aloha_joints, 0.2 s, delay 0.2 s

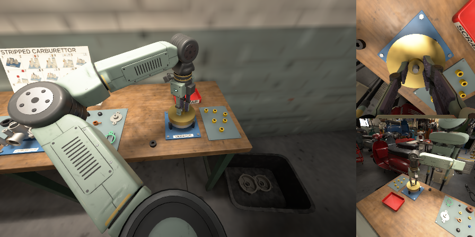R joints -51 108 75 111 68 97 -113, 653 -61 101, 0 0 -100, 76 -66 0, 30. Torso joints 552. Base. Head -5 46. Camera 236 -7 483, 69 -6 -72, -9 -100 0
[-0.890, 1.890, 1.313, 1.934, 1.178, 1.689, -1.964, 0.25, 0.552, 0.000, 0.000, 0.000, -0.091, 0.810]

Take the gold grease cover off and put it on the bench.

[-0.891, 1.923, 1.262, 1.890, 1.133, 1.737, -1.942, 0.19, 0.553, 0.000, 0.000, 0.000, -0.092, 0.809]
